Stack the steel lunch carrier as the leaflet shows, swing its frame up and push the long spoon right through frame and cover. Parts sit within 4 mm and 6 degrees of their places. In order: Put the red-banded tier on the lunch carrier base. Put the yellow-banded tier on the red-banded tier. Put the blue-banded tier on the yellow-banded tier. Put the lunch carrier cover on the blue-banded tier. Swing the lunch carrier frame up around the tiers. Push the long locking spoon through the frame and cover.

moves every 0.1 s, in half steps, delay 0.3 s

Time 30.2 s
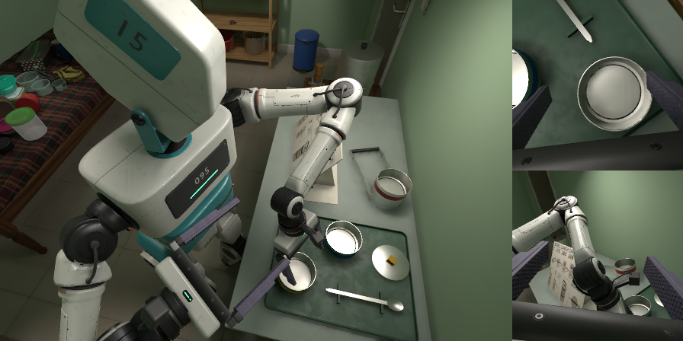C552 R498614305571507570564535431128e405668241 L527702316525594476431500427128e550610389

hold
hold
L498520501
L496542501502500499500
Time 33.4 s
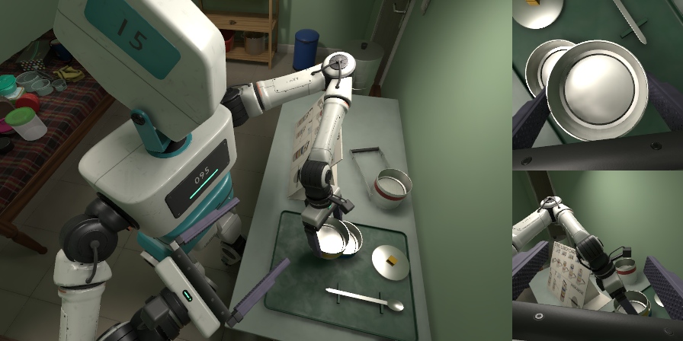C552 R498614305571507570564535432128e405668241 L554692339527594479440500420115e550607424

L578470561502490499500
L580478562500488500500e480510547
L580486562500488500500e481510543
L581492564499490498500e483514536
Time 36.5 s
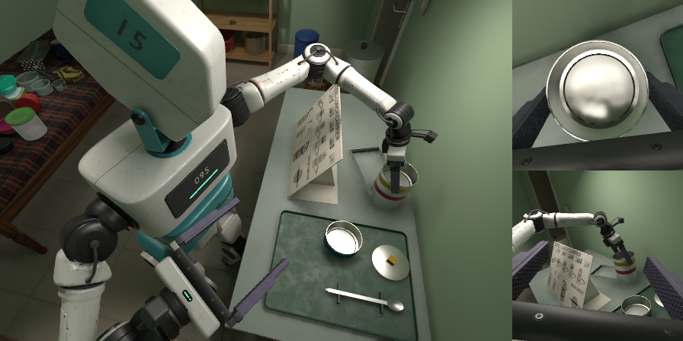C552 R498614305571507570564535431128e405668241 L617695389531594486458500409115e541618449

hold
hold
L502486499
L502466499
L495442495
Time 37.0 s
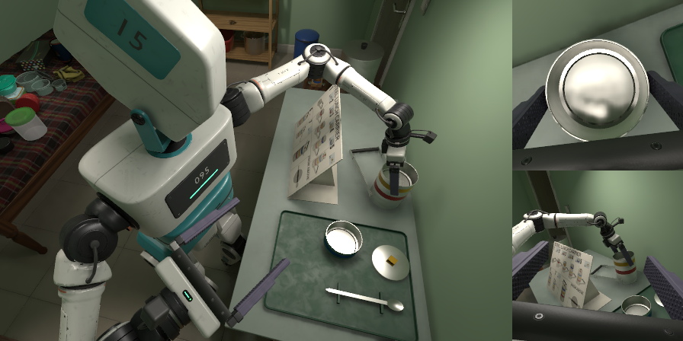C552 R498614305571507570564535431128e405668241 L617695389531594486458500409128e541618449

L486420487
L467428470501502502500
L441460446
L425486432e502482491
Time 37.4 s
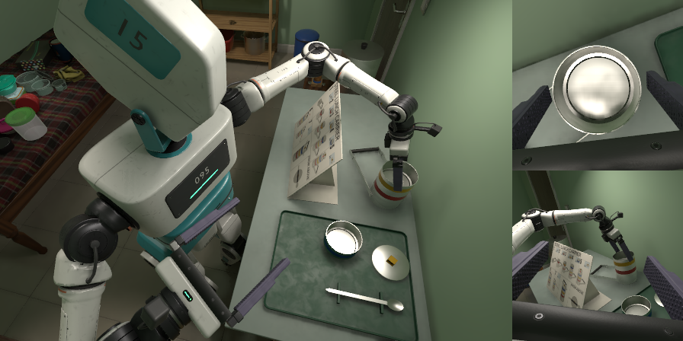C552 R498614305571507570564535431128e405668241 L615683388531594486458500409128e540616450

L421496427e504480486
L419504427500502500500e509482479
L421512427
L422522429
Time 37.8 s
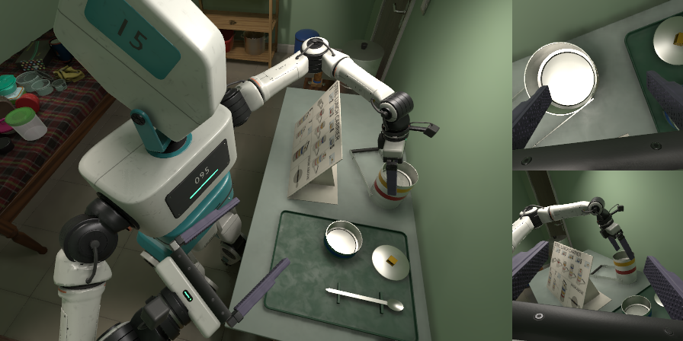C552 R498614305571507570564535432128e405668241 L600677374531594486457500410128e541612448

L425534432
L428548435498502501500
L433558438
L439566445e523500442
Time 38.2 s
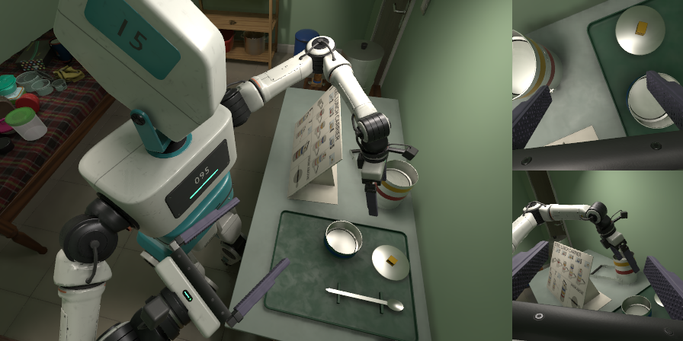C552 R498614305571507570564535431128e405668241 L583682359531594486457501410128e544609441

L447570453500502500500e522506438
L458562462e517510451
L472546475498502501500
L484526486
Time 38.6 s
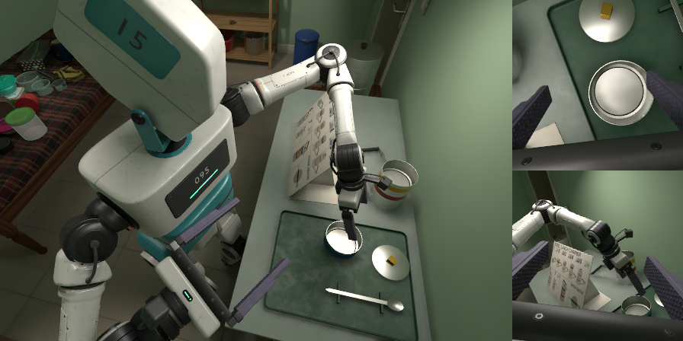C552 R498614305571507570564535431128e405668241 L570696346532594485456501410128e550609428

L492510494
hold
hold
hold
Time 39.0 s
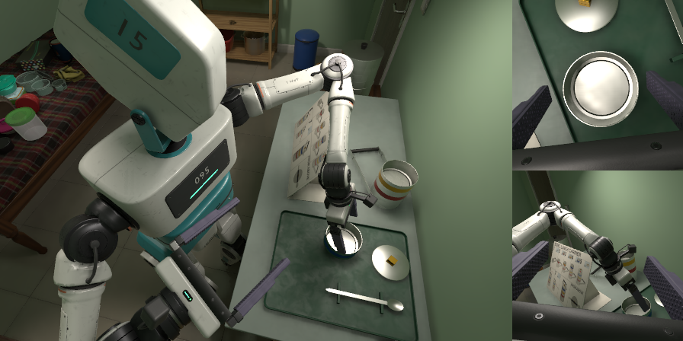C552 R498614305571507570564535431128e405668241 L566703342531594485455500411128e551611422

L501518498
L503540497
L504552499
L502552499
L498546501
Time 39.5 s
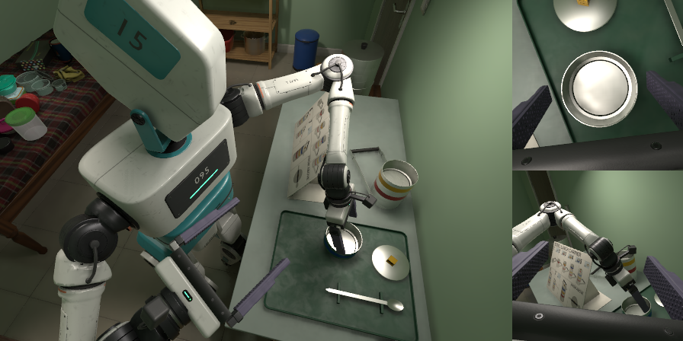C552 R498614305571507570564535431128e405668241 L566707342531594484455500411128e552614421

L498538501e504514491
L500522500
hold
hold
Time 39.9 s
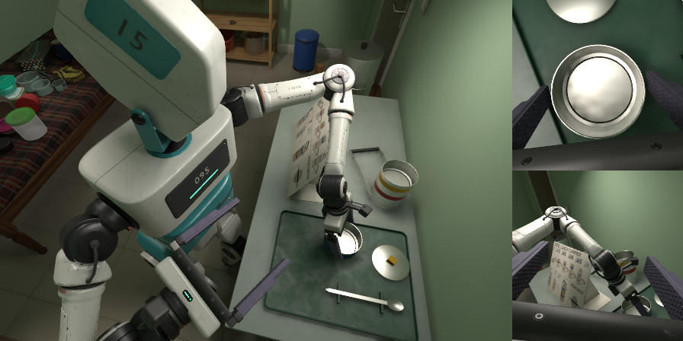C552 R498614305571507570564535431128e405668241 L566716342531594484455500411128e553619418

hold
L500500500501500502460
L500500500501500502460
L500500500500500500460
hold
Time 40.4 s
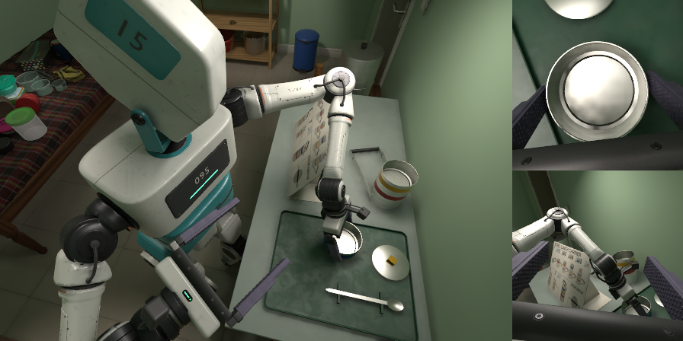C552 R498614305571507570564535431128e405668241 L566718342531594484455500411128e553619418

hold
L500500500500500500490
L500488500500500500490
L502470501500500500490
